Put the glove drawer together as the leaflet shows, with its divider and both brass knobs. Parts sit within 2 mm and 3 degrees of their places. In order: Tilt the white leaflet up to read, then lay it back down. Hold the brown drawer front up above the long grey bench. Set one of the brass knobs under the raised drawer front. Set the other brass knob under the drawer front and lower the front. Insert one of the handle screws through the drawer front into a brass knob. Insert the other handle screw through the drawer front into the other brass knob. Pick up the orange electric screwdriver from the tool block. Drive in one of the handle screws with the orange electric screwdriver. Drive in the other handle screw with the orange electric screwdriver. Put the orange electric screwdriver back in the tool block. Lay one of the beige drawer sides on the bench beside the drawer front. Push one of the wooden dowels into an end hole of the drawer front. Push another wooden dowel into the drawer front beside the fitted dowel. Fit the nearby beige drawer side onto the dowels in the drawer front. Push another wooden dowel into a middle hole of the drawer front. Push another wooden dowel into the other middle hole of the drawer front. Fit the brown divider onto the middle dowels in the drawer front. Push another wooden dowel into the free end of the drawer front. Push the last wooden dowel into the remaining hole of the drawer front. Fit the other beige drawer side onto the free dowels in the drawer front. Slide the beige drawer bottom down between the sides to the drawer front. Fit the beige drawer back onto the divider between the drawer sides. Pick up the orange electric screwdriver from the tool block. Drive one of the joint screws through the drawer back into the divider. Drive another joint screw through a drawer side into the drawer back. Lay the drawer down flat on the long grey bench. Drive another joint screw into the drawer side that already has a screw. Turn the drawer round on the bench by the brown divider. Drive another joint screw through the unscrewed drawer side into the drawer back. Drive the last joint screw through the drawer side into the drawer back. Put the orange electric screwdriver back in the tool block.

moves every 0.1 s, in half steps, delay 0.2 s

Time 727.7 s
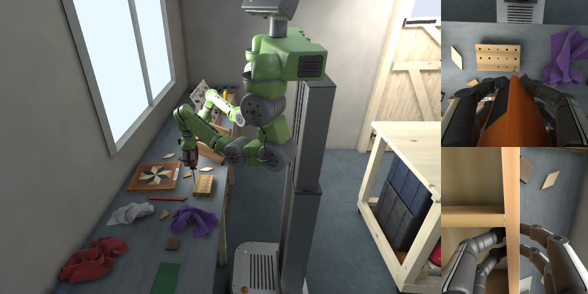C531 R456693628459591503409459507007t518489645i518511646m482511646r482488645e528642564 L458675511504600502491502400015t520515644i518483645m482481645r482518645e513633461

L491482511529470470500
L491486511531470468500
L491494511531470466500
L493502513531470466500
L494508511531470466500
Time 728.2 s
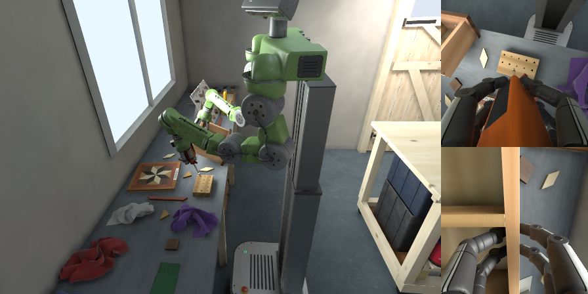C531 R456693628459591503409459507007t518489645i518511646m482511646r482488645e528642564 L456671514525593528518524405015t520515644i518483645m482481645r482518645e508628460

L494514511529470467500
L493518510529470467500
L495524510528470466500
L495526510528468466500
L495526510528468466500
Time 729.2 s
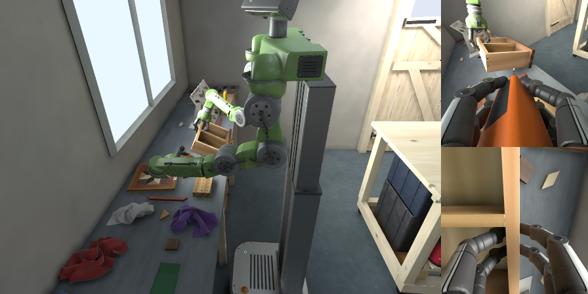C531 R456693628459591503409459507007t518489646i518511646m482511646r482488645e528642564 L452681524537539584582530451015t520515644i518483645m482481645r482518645e502636453

L498530513527468464500
L498528513525470465500
L501526513522474471500
L501522513519478477500
L502514514513486485500
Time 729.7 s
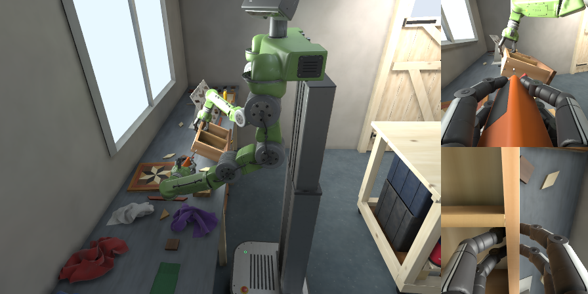C531 R456693628459591503409459507007t518489646i518511646m482511646r482488645e528642564 L449688528519508598598509481015t520515644i518483645m482481645r482518645e503643452

L502506514507492490500
L504500516
L505498514
L504496510
hold
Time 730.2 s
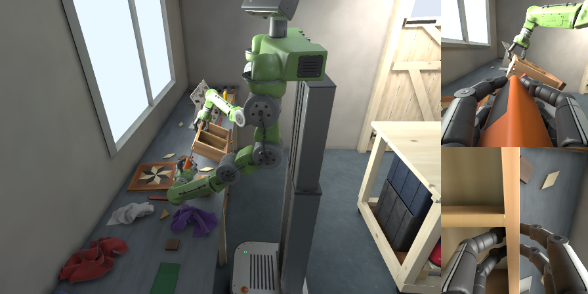C531 R456693628459591503409459507007t518489645i518511646m482511646r482488645e528642564 L449691532510498600600500490015t520515644i518483645m482481645r482518645e504647453

hold
hold
L505490506
L509484516
L509486519
Ri501452460m501452460r501547462 L508494514
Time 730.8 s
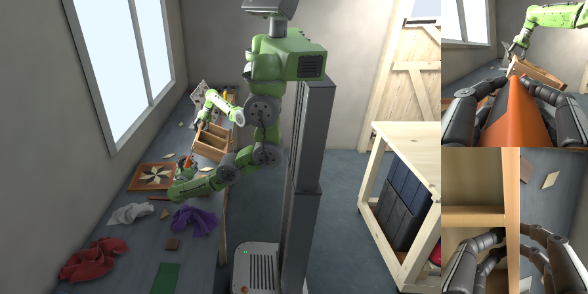C531 R456693628460591503409459507007t518489646i518511646m482511646r482488645e528642564 L450690535510498600600500490015t520515644i518483645m482481645r482518645e504647454

Ri501452459m501452460r501547462 L503496509
L503496506
hold
L503498500
hold
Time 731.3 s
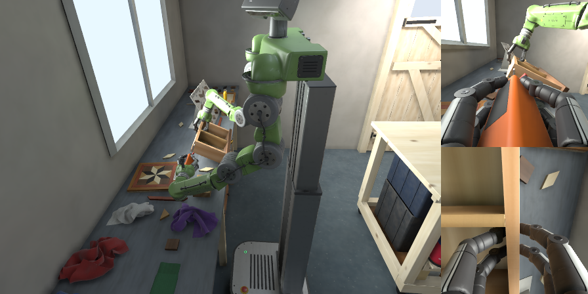C531 R456693628460591503409459507007t518489646i518511646m482511646r482488645e528642564 L450689538510498600600500490015t520515644i518483645m482481645r482518645e505646455

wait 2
L503496500
Ri501452460m501452460r501547462 L503496503
Ri501452460m501452460r501547462 L503498506
Ri501452459m501452460r501547462 L503498506
Ri501452459m501452460r501547462 L504498507
Ri501452459m501452460r501547462 L504498507
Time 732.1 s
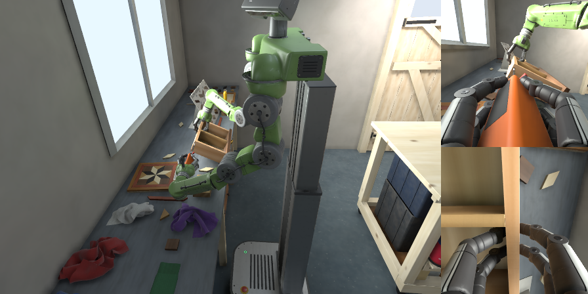C531 R456693628459591503409459507007t518489646i518511646m482511646r482488645e528642564 L450689539510499600600500490015t520515644i518483645m482481645r482518645e505646455

Ri501452459m501452460r501547462
Ri501452459m501452460r501547462
Ri501452459m501452460r501547462
Ri501452459m501452460r501547462
Ri501452459m501452460r501547462
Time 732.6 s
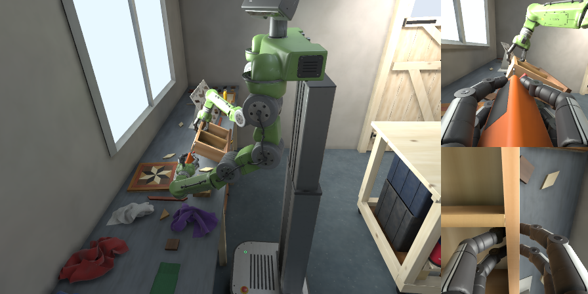C531 R456693628459591503409459507007t518489646i518511646m482511646r482488645e528642564 L451689541510499600600500490015t520515644i518483645m482481645r482518645e504647456

Ri501452459m501452460r501547462
Ri501452459m501452460r501547462
Ri501452459m501452460r501547462 L503496503
Ri501452459m501452460r501547462 L503496509
R503496494500500500500i501452459m501452460r501547462 L504496510
R503496492i501452459m501452460r501547462 L503498509
R503496489500500500500i501452459m501452460r501547462 L503498509
R503496489i501452460m501452460r501547462 L504496510
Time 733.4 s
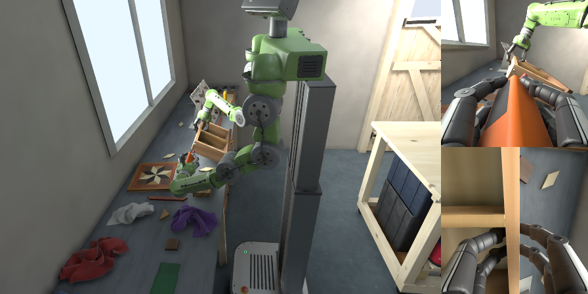C531 R456693628459591504409459507007t518488646i518511646m482511646r482488645e528642564 L451689543510499600600500490015t520515644i518483645m482481645r482518645e504646457

R502496484i501452460m501452460r501547462 L505496511
R501496483i501452460m501452460r501547462 L507496516
R501498483 L505496517
R501500483497500500500
hold
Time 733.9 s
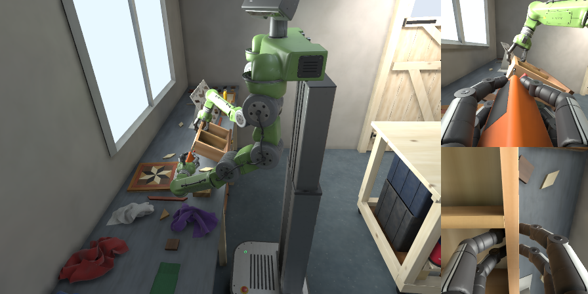C531 R457692628459591505409459508007t517488646i518511646m482511646r482488645e528643563 L451689544510498600600500490015t520515644i518483645m482481645r482519645e504647457

L504496516
R501498483
hold
hold
L504496516
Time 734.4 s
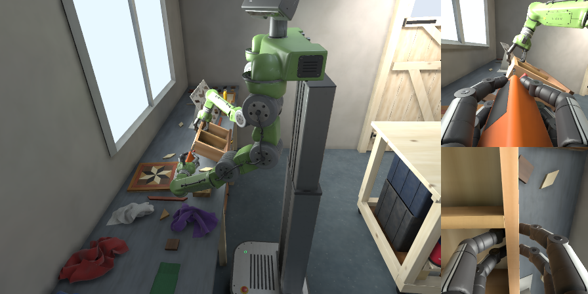C531 R456693628459591504409459508007t517488646i518511646m482511646r482488645e528643563 L451689544510498599599499490015t520515644i518483645m482481645r482519645e504647457

hold
hold
hold
hold
hold
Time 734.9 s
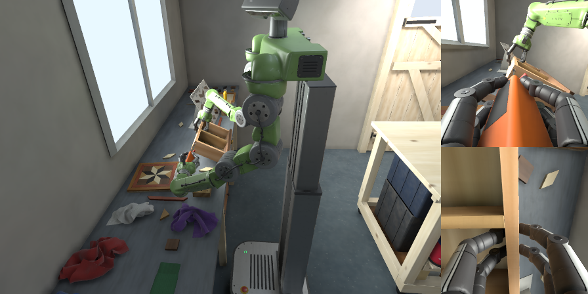C531 R457693628459591504409459508007t517488646i518511646m482511646r482488645e528643563 L451689545510498599599499490015t520515644i518483645m482481645r482519645e503647458

hold
L504496513
hold
hold
hold
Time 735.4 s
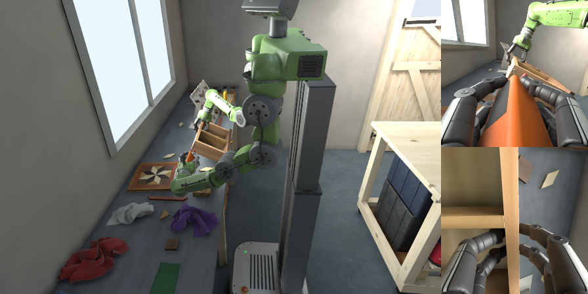C531 R457693628459591504409459508007t517488646i518511646m482511646r482488645e528643563 L451689545510498599599499490015t520515644i518483645m482481645r482519645e503647458

hold
L502496511
hold
hold
L502496511
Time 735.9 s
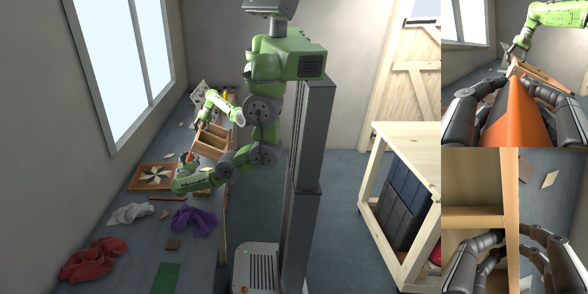C531 R456693628459591504409459508007t517488646i518511646m482511646r482488645e528643563 L451689546510498599599499490015t520515644i518483645m482481645r482519645e503647458

hold
hold
L502496511
hold
hold
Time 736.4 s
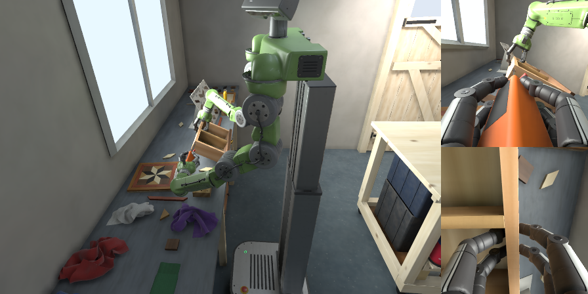C531 R456693627459591504409459508007t517488646i518511646m482511646r482488645e528643563 L451689546510498599599499490015t520515644i518483645m482481645r482519645e503647458

L504496513
hold
L504496513
hold
L502496514
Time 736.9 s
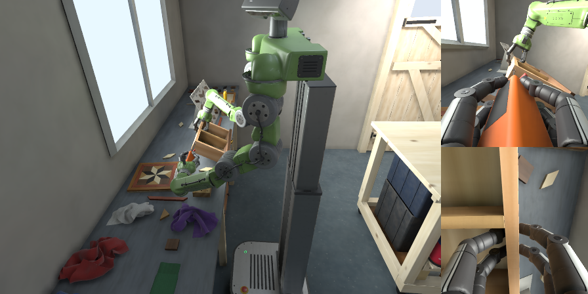C531 R456692627459591504409459508007t517488646i518511646m482511646r482488645e528643563 L451689546510498599599499490015t520515644i518483645m482481645r482519645e503647458

hold
hold
L504496513
L504496513
hold
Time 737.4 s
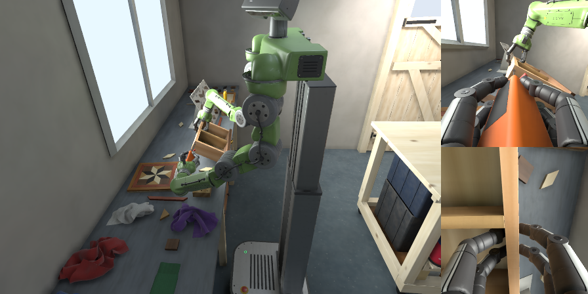C531 R456693627459591504409459508007t517488646i518511646m482511646r482488645e528643563 L451689546510498599599499490015t520515644i518483645m482481645r482519645e503647458

L504496513
hold
L504496513
hold
L504496513
